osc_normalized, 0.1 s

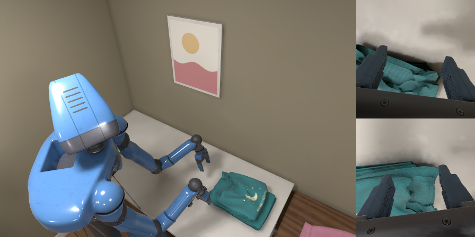R 510 6 965, 23 17 -96, -74 67 -6, 66. L 576 289 928, 20 -22 -96, 66 75 -3, 80. Base. Camera 355 -794 2286, 5 77 -64, 99 -13 -8

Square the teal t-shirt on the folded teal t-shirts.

[0.032, 0.027, -0.006, -0.036, -0.030, -0.004, -0.06, 0.030, -0.003, 0.002, -0.054, -0.009, 0.100, 0.14, 0.000, 0.000, 0.000]
